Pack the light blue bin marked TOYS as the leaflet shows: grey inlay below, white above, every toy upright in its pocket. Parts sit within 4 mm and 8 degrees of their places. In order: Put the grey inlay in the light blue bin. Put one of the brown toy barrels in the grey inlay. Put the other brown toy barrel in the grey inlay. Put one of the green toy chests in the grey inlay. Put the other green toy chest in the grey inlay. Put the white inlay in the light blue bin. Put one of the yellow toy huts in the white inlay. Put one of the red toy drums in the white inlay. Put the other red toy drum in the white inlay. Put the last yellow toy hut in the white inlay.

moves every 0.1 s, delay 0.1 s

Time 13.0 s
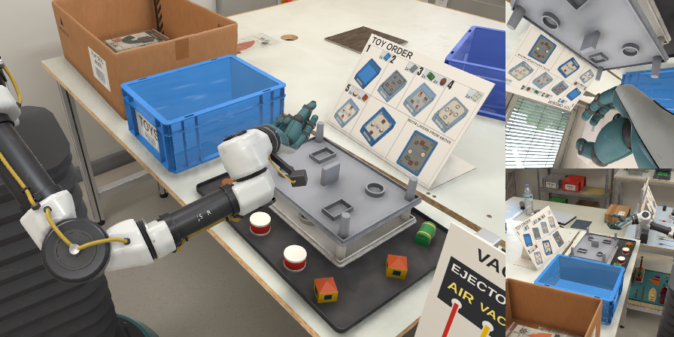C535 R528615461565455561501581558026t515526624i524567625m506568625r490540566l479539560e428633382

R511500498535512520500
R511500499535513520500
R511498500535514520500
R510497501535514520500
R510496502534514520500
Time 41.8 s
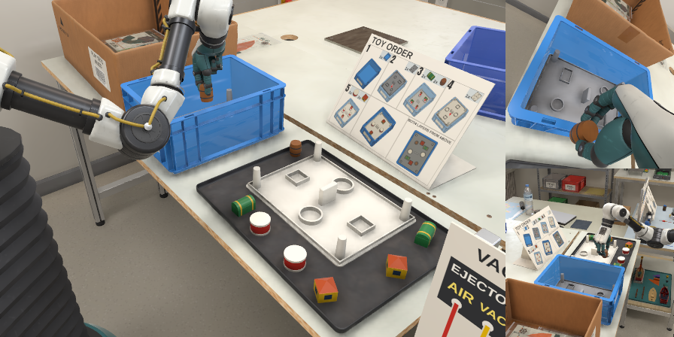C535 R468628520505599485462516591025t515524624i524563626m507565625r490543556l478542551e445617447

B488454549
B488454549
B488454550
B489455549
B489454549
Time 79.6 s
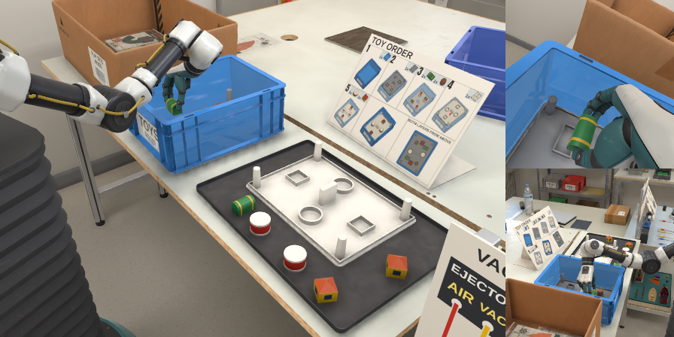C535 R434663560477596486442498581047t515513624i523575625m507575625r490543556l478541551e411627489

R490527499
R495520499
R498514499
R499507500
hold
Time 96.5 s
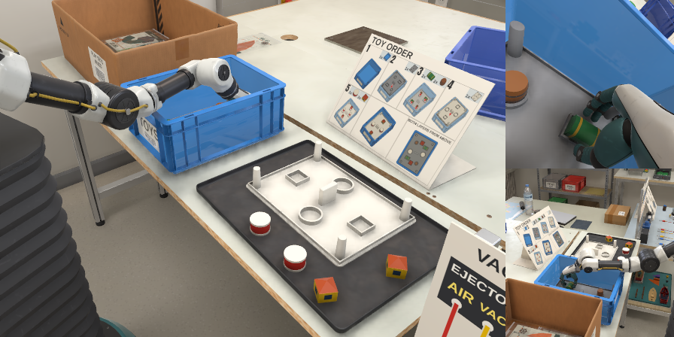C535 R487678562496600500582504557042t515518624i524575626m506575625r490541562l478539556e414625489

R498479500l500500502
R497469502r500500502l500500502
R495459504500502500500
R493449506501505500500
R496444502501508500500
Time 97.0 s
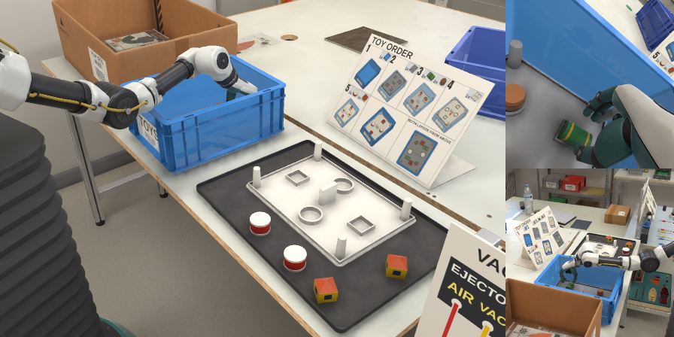C535 R486665563496600500583503556041t515519624i524575626m506575625r490540566l478539559e414623490

R502443495502510501500
R511445485502512501500
R518449477503515502500
R522457472503517502500t500505500i500494500m500495500
R525465468504519502500
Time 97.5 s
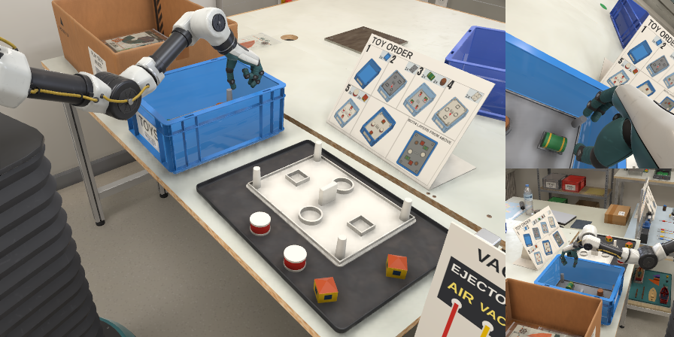C535 R490640557495600506592503538041t515519624i524575626m506575625r490540566l478539559e418619491

R525476467503519502500i500494500m500495500
R525484466503519502500t500504500m500496500
R524491466503519501500t500502500i500497500m500499500
R523495466504519501500t500507499i499495499m500497499r500500498l501500498
R522499466504519501500t500501500i500498500m500499500r500499500l501500500
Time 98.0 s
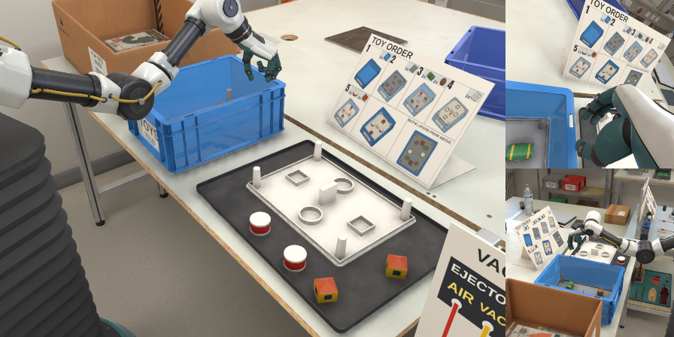C535 R503632541495599514600504507028t516525624i524568626m506569625r490540566l478539559e426618484

R521501466505519500500i500501500r500500501
R521504466505519500500r500500501l500500501
R520505466505519500500
R520506466505519499500
R519507465505520498500
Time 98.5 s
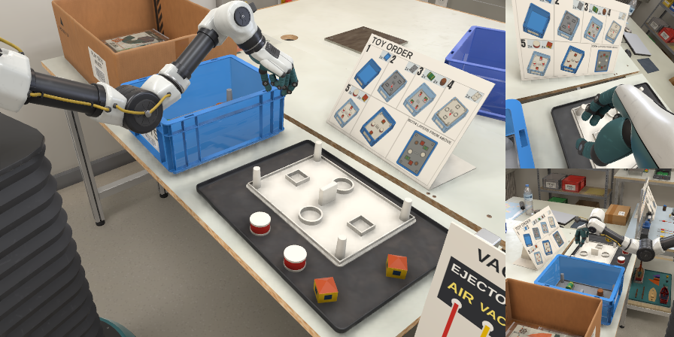C535 R513633527499598522598505479027t515526624i524567626m506568625r490540566l479539559e431621477

R519509465505519498500
R518510464505519498500
R519513462505519497500
R519515461505519496500
R520517459505518495500
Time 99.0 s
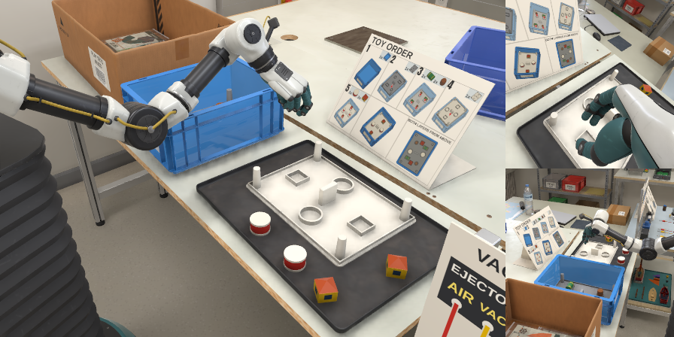C535 R523639509511595529586505449027t515526624i524568626m506568625r490540566l479539559e435625465

R521518457505518495500
R523521456505517494500
R523523456504516493500
R522525458502513494500
R520526462501511494500
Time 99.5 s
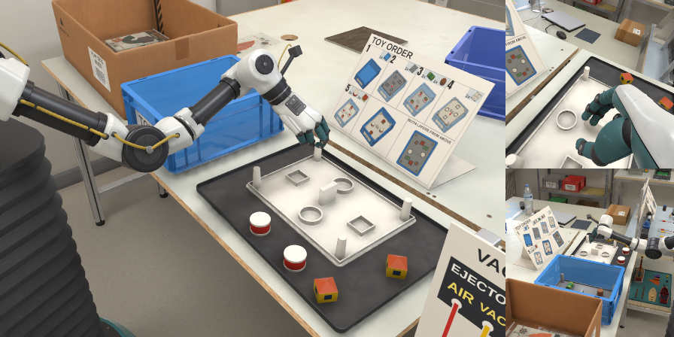C535 R535650487530590530566503425027t515526624i524568626m506568625r490540566l479539559e438630448

R516526470501508496500
R510527479500505497500
R506523488
R501519495500501499500
R499510500
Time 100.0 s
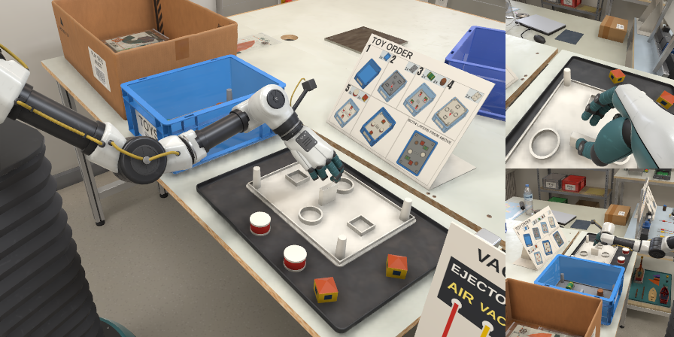C535 R542663475538589527559500419027t515526624i524568626m506568625r490540566l479539559e437632444

R498504500
hold
hold
R498504499
R498511500
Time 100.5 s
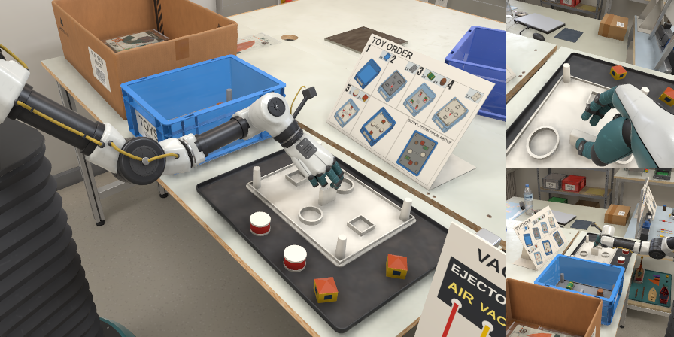C535 R542666475538588528559500419027t515526624i524568626m506568625r490540566l479539559e437632444

R497518500
R498519500
R498517499
R498513499
R498506500
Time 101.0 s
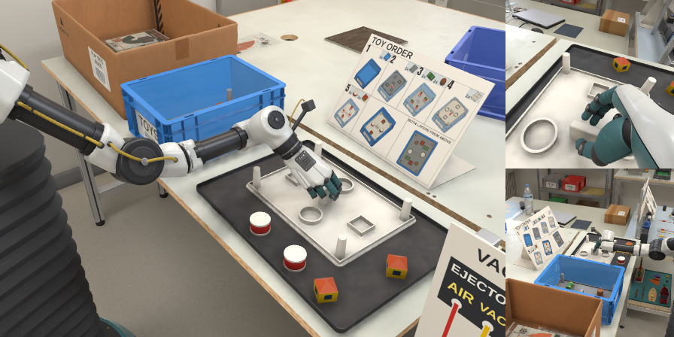C535 R542675475538588528559500419027t515526624i524568626m506568625r490540566l479539559e436633446

hold
hold
Rt500505500i500494500m500495500
hold
Ri500494500m500495500
Rt500504500i500494500m500495500
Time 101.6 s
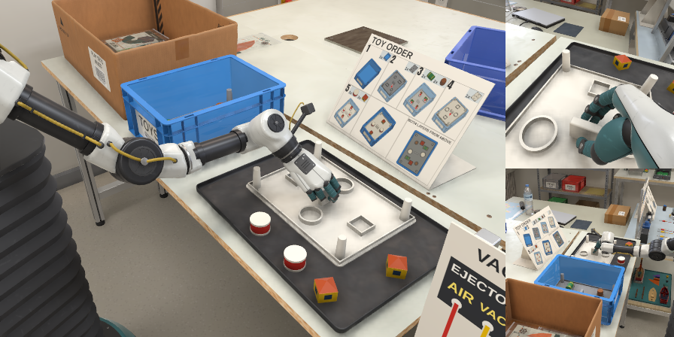C535 R542676475538588528559500419018t515530624i524563626m506563625r490540566l479539559e435633446

Rt500504500i500494500m500495500
Ri500494500m500495500
Rt499504500i500499499m500495500
Rt500506498i499495498m500498498
Rt501513496i498492497m500495497r500500497l500500498
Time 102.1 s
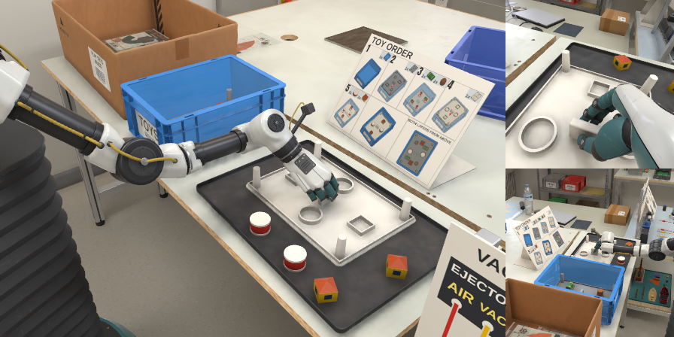C535 R542676475538588528559500419011t515532625i524559626m506558626r490540566l479539559e435633446

Rt502519493i498489496m499493495l501500497
Rr500500497
R498493499i498489496m499492496r500500497l501501497
R498486499m500492497r500500497
R499474499l500500498
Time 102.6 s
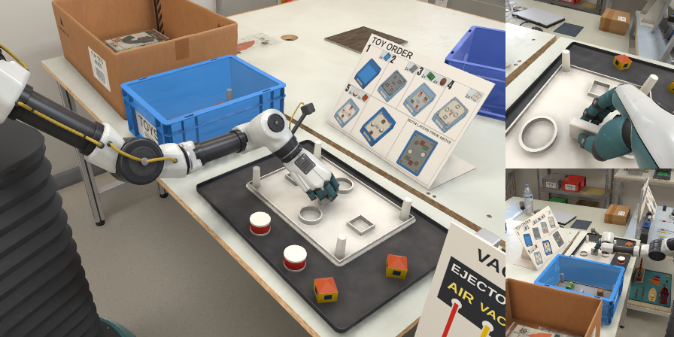C535 R542676475538588528559500419009t515534624i524558626m506558625r490540562l479540556e436633446

R499463500r500500497l500500498
R497452503500499499500
R495446508500498499500r500501497l500501498
R493444516500496500500
R491446523500494500500
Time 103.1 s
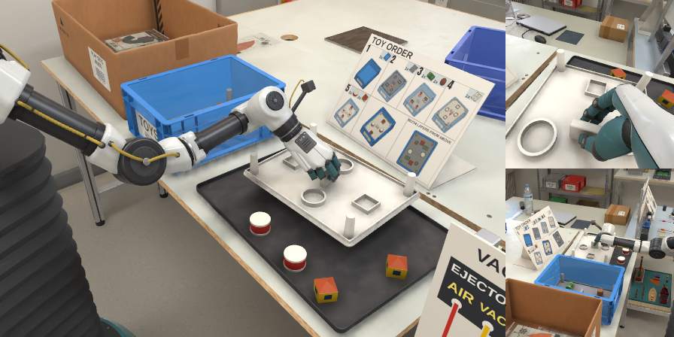C535 R541660477538588528560500420009t514534624i524557625m506559625r490540559l479540553e438632444

R489449529500491500500t504518494r500501499l500501499
R487451533500489500500
R486453535501487500500
R485457537501485500500r500501499l500501499
R483463539501482500500
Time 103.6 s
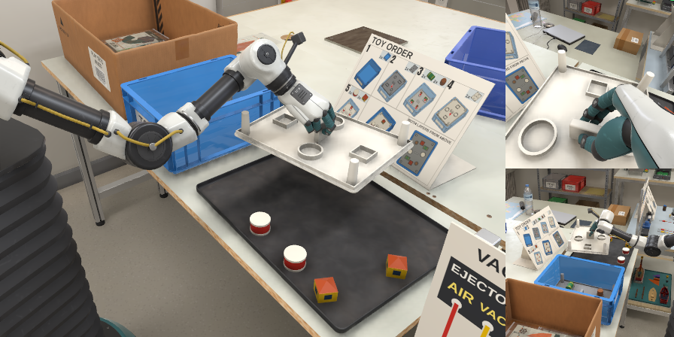C535 R537636491533588534571500430009t515534624i524557626m506558625r490542557l478541552e440626452

R481470542500481500500
R478479544500480500500
R475486545500480500500
R473492542500481500500
R473495539499482500500
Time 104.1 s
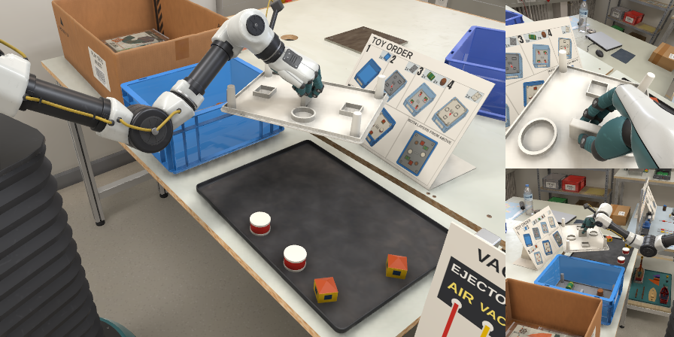C535 R528625512521588542589500455009t515534624i524557626m506558625r490542556l478542551e438623463

R475495533500484500500
R479496526500487499500
R483496519501490499500
R487497513501493500500
R492496507501496500500
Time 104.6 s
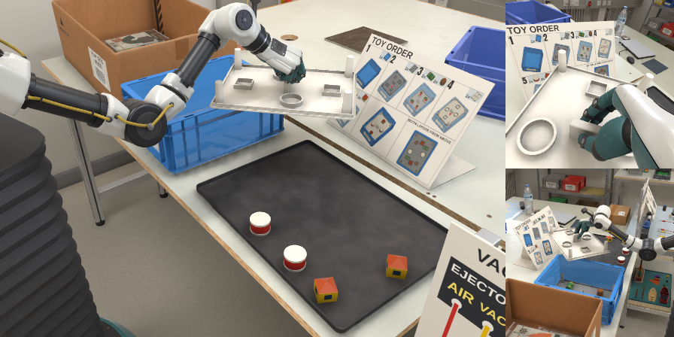C535 R518624528510589545598500478009t515534624i524557626m506558625r490542556l478542551e434625469

hold
hold
hold
B496501500
B484505500
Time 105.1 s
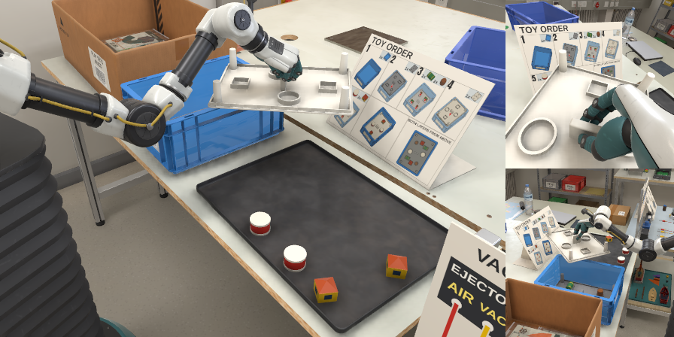C535 R516624530509588546598500482009t515534624i524557626m506558625r490542556l478542551e433625470

B469511499
B459514498
B457515498
Rt504519493i498490497r499501499 B463513499
B476508499
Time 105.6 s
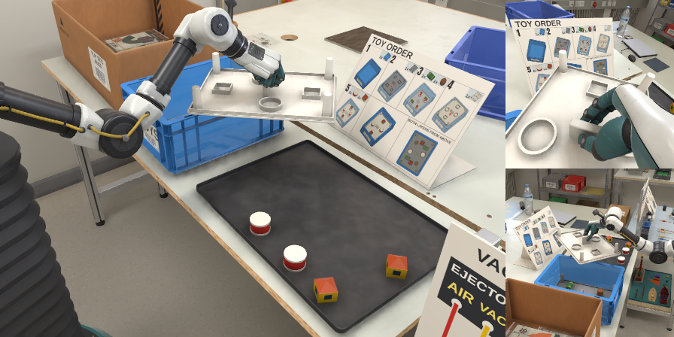C535 R502623518509588546598499481009t515534624i524557626m506558625r490542556l478542551e420626459

hold
hold
hold
hold
hold
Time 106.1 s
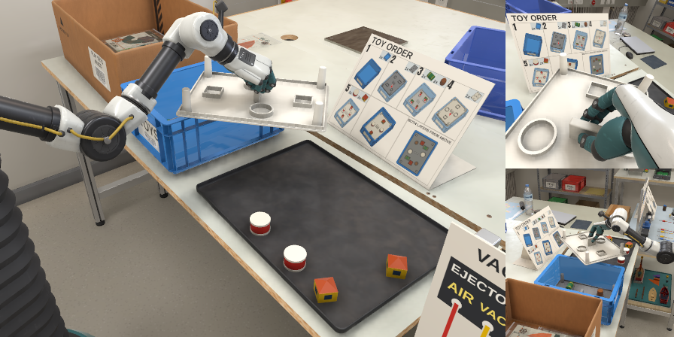C535 R500626516508589546598501481009t515534624i524558626m506558625r490543556l478542551e415624456

hold
hold
hold
hold
hold
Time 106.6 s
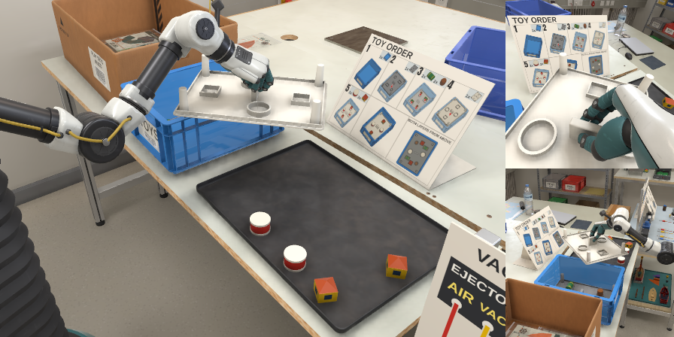C535 R498624514509588546598500481009t515534624i524558626m506558625r490543556l478542551e415625455

hold
R493495503500498500500
R489493508500495500500
R484492517500491500500
R480491524499488499500
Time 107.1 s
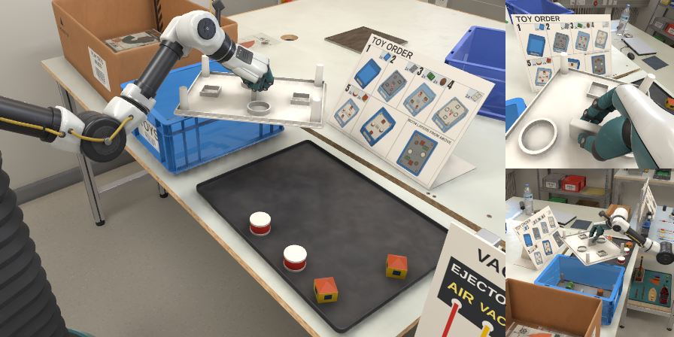C535 R497624517507588546599500485009t516534624i524558626m506558625r490543556l478542551e414624457

R474490532499485499500
R470488538500482500500
R466486540500481500500
R465486540501480500500
R465486539503480500500
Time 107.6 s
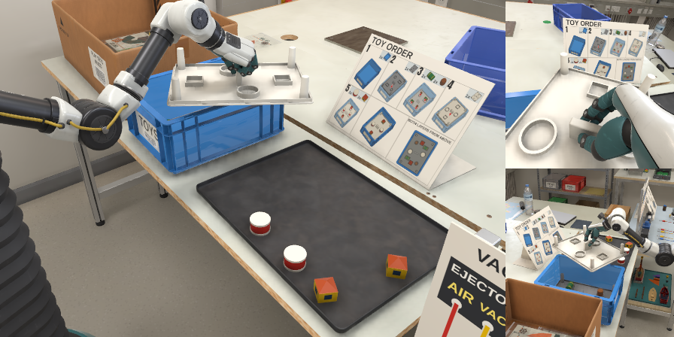C535 R484620535495589545599500512009t516534624i524558626m506558625r490543556l478542551e409621467

R466487539505481500500
R466488538507481500500
R466489537508482500500
R468492535508483500500
R471498531508485499500
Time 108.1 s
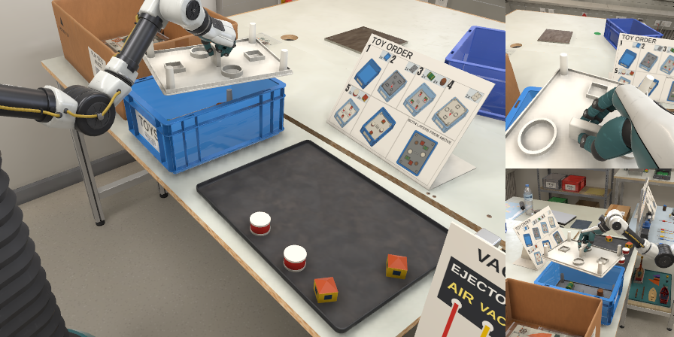C535 R468615554480585549590497543009t516534624i524558626m506558625r490543556l478542551e404618474

R478509523507489499500
R485517514506493500500
R492519505
R497514501
R498506499
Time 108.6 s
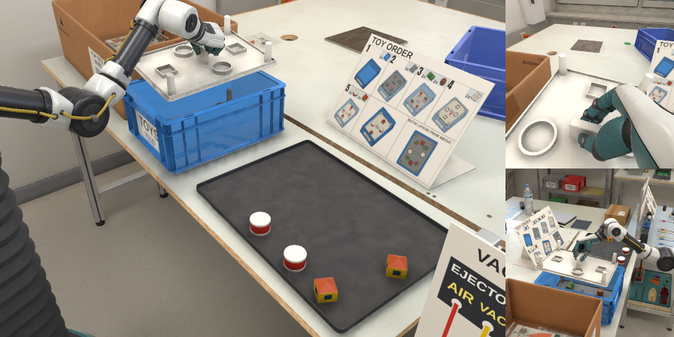C535 R461622563473580553583492555009t515534624i524558626m506558625r490543556l478542551e401622473

R498500499
hold
hold
hold
R499503497503500499500
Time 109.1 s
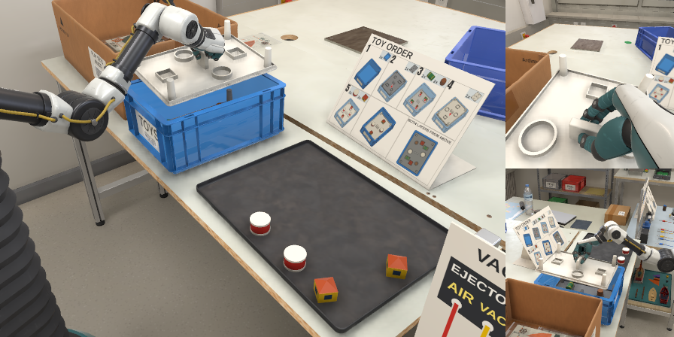C535 R460624563473580553583492555009t515534624i524558626m506558625r490543556l478542551e401623473

R499508494506500499500
R499514491506500500500
R499513490
R498513488
R498513487
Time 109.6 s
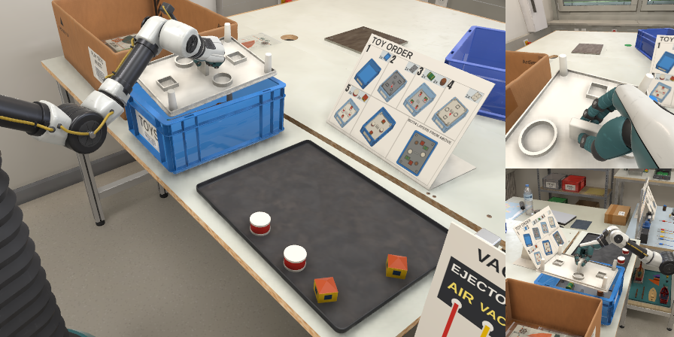C535 R461629561473577558583488554009t515534624i524558626m506558625r490543556l478542551e400629468

R498515490
R498518494
R498522498
R499522499
R499514499
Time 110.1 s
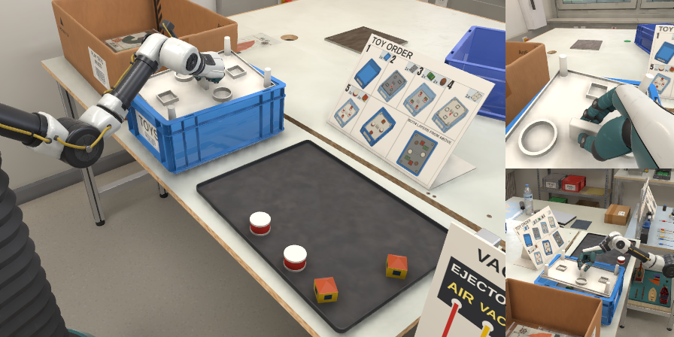C535 R460640557473577558583488554009t515534624i524558626m506558625r490543556l478542551e398635463

hold
hold
hold
hold
R498502501498500499500
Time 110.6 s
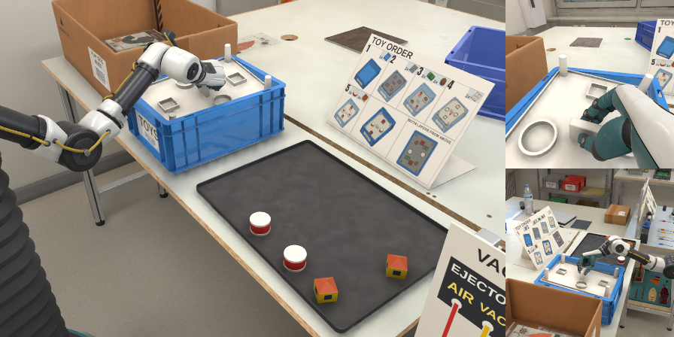C535 R460643557473577558583488554009t515534624i524558626m506558625r490543556l478542551e398635462

R497507503497500498500
R497515504494500498500
R498519504493500498500
R498522504492500499500
R498522504492500499500
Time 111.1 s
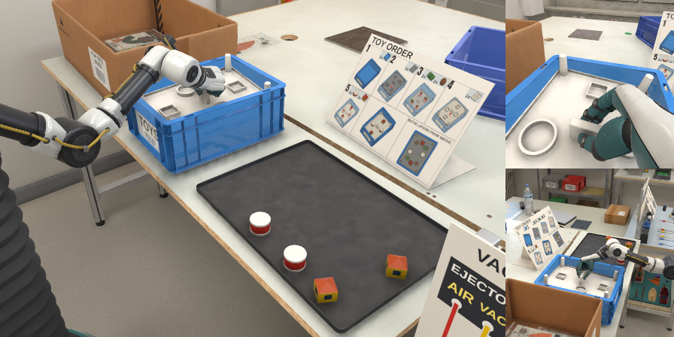C535 R460652559475583550583492555009t515534624i524558626m506558625r490543556l478542551e396634465

R498520503493500499500
R498516501496500499500t504518494i498489496
R498510500
R498506499
R498502499
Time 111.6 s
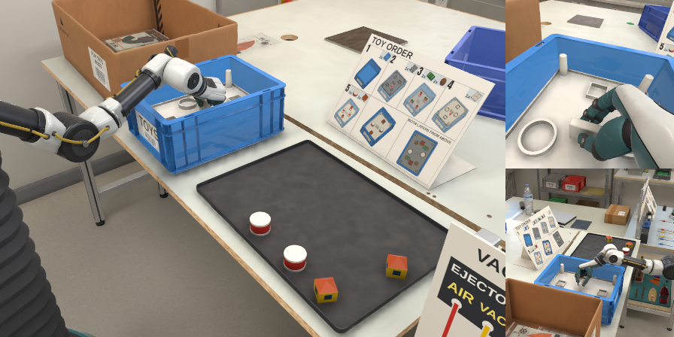C535 R460660560475586545583495556009t516534624i524558626m506558625r490543556l478542551e395633467

hold
hold
R499500500499500500500t502509497i499494498m500496498
Rt499500500i500499500m500499500
Rt500498500i500502500m500502500
Rt500496500i500505500m500505500
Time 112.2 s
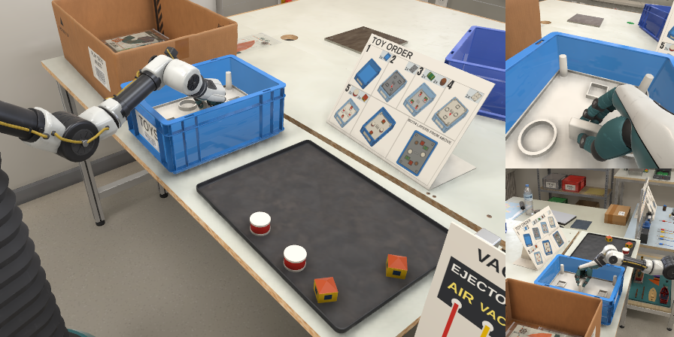C535 R460660560476586545583495556010t516533624i524558626m506558625r490543556l478542551e396632468

Rt500494500i500511500m500508500r500499502l500499501
Rt499494500i499508499r501497503l501498505
Rt499498500i499504499m500503500r500498506l500499503
R498497499r500499504l501498505
R498494499i500499500r500500503l500500503
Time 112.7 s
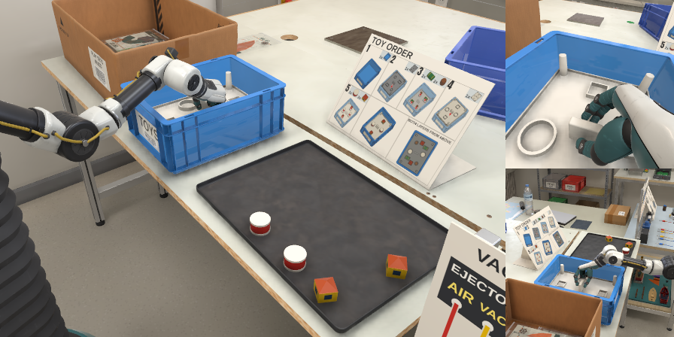C535 R460661560475586544583495556025t515527624i523567625m506566625r490540560l478541554e395632468

R498487499r500501504
R499477499l500500502
R501468498r500500502
R507461491499501499500r500500502
R517458480497503498500l501500501
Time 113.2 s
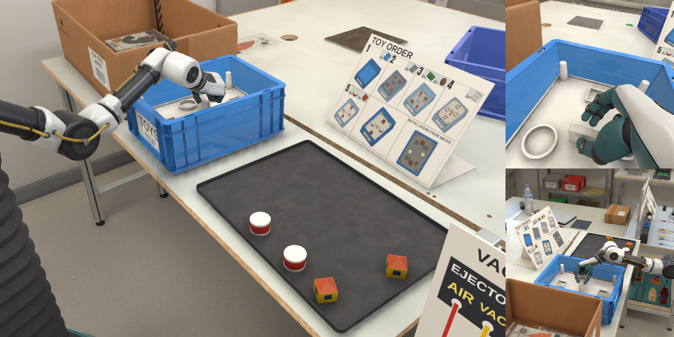C535 R461652559476586544583495555023t515528624i524566626m506566625r490541564l478540558e397631468

R525460469495503497500r500499501
R530465461494504497500r500499501
R532473457493504497500l500499501
R533480454493504497500
R531487452493503498500t500488500i500512500m500512500
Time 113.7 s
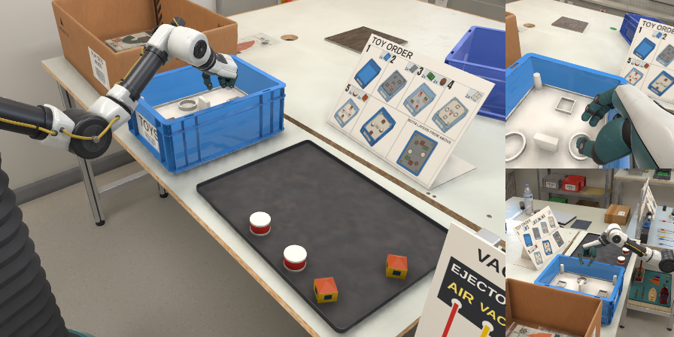C535 R473637544482590539586495551023t515528624i524566626m506566625r490540566l479540559e406628463

R530492450493503499500t500485500i500515500m500515500
R529496448493503499500
R529499447493503499500
R528501447493503499500i500501500
R527502447494504499500
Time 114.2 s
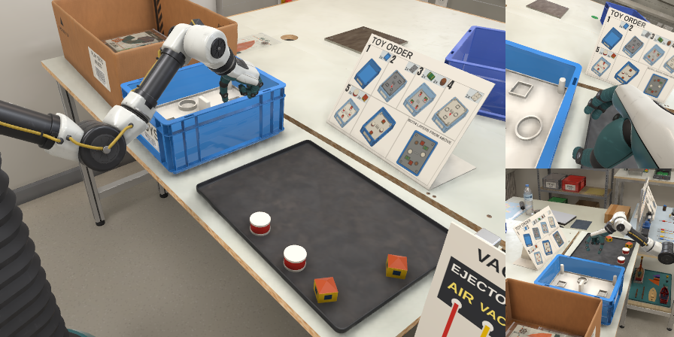C535 R489635516486595528589500546053t515513624i524581626m507581625r490540566l478539560e419626445

R525502447494504500500
R525503445494503500500
R525504445494503499500
R524505446494503499500
R523505446493503499500
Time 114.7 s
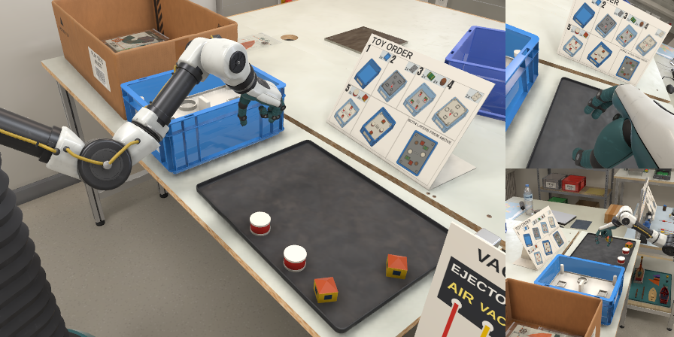C535 R502637489488597519591503541053t515512624i524581626m507581625r490540566l478539560e427623425

R523506445493503499500
R522507446493504499500
R522508446494504498500
R522508445494504498500
R521509445493504498500
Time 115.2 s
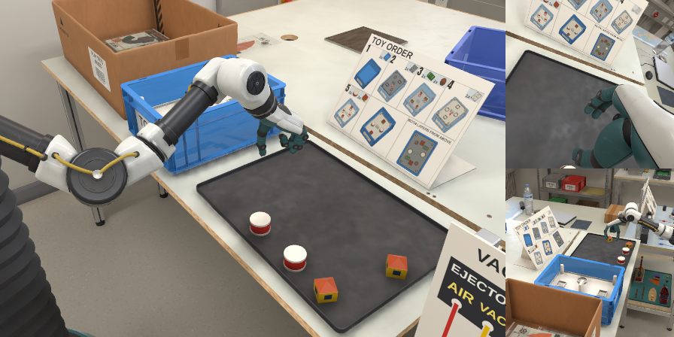C535 R513642463490599509594506535053t515512624i524581626m507581625r490540566l478539560e430616406

R521510445493505498500
R520512446492505497500
R520513446492505496500
R519514447493506496500
R518516446493506496500
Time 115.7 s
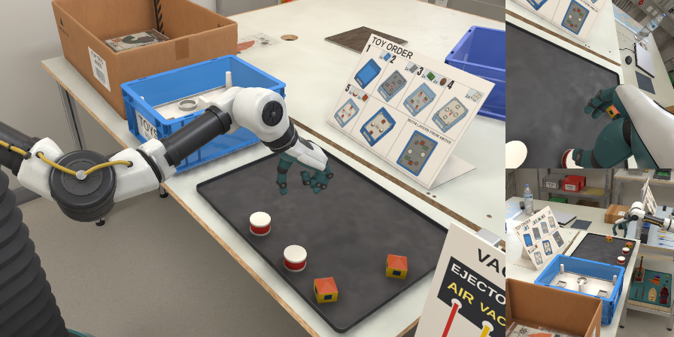C535 R523648435494600497596506526053t515512624i524581626m507581625r490540566l478539560e430610394

R517518446492506495500
R515519449492506495500
R513521453493506495500
R510523462494504495500
R506525472496503496500
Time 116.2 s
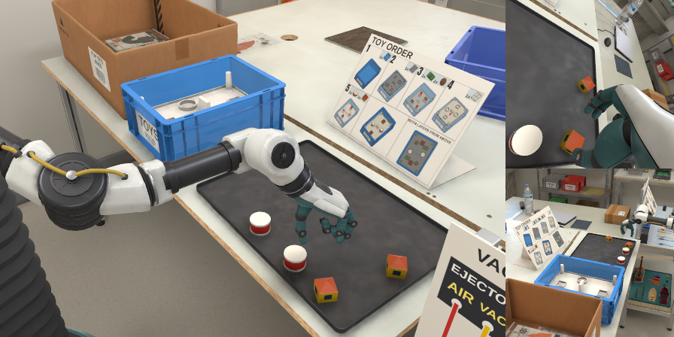C535 R531658410500599486599502516053t515512624i524581626m506581625r490540566l478539560e429610390

R502523483497502497500
R499517493
R497511499
R497504501
R498500501500500500500
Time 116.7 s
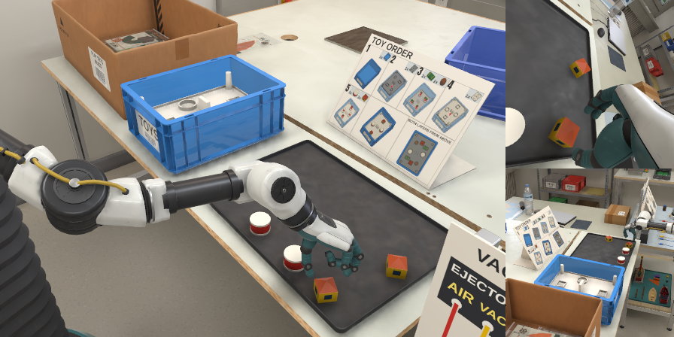C535 R533668404503598482599500514053t515512624i524581626m506581625r490540566l478539560e428614392

hold
hold
R497504501
R497512501
R497518501
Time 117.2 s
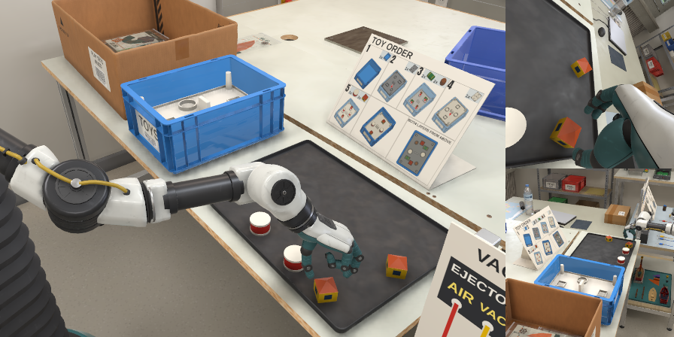C535 R533670404502598482599500514053t515512624i524581626m506581625r490540566l478539560e428615395

R498520501
R498517501
R497514501
hold
R497501500
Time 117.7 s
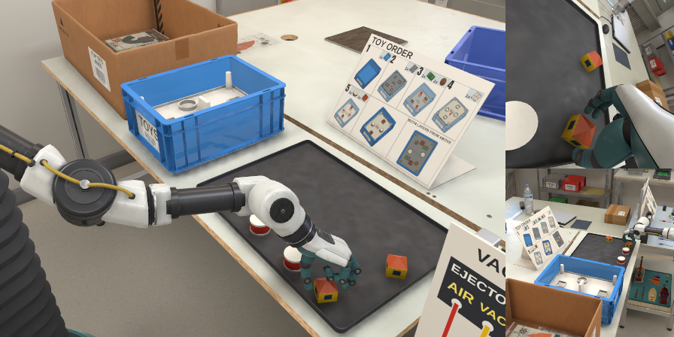C535 R533679404502598482599500514053t515512624i524581626m506581625r490540566l478539560e428618401

hold
Rt500506500i500495500m500495500
hold
Ri500495500m500495500
Rt500504500i500494500m500495500
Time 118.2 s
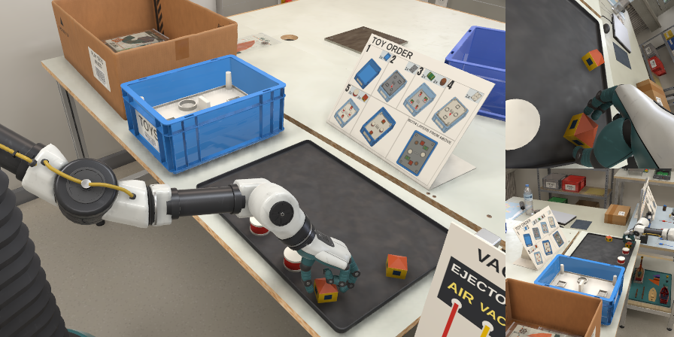C535 R533679404502598482599500514044t515517624i524576626m506577625r490540566l478539560e428618402

Rt500504500i500494500m500495500
Ri500494500m500495500
Rt500504500i500494500m500495500
Rt500499500i500499500m500495500
Rt500503499i500498499m500499499
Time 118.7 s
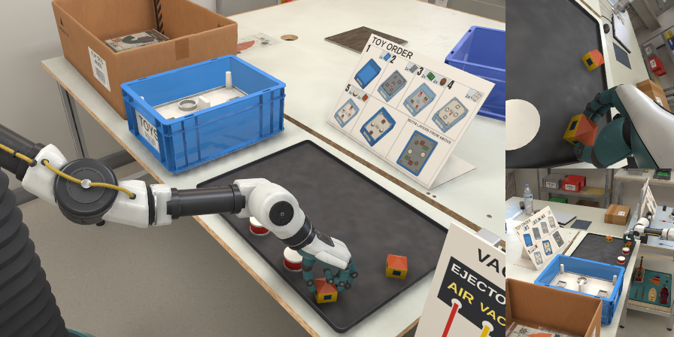C535 R533679404503598482599500514035t515520625i524570626m506570626r490540566l478539560e428618401

Rt501509499i500496499m500498499r500500498l501500499
Rt501515497i499494498m500497498r500500497l501500497
Rt501515497i499493498m500495498
Ri499492498m499493498r500500497
R497493501r500500497l501501497
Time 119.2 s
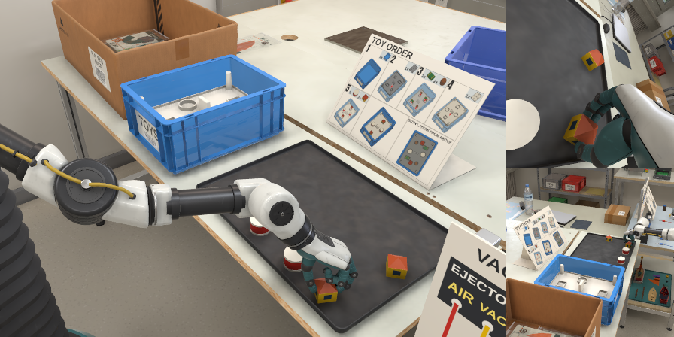C535 R533679404502598482599500514033t515521624i524570625m507570625r490540564l479539557e428618401

R497487501
R497478500r500500497
R496473502500499500500r500500497l500500498
R493468511500496501500
R490468521500493503500r500501497l500500498
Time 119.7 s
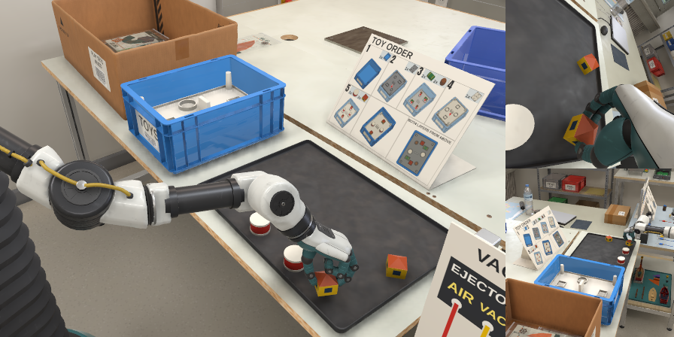C535 R533671405503598482599500515033t515521624i524569625m506570625r490540559l479540554e428615394

R488472526499492504500
R489478525499492504500
R490485520499494503500r499501499l500501499
R493489514500495502500
R495494508
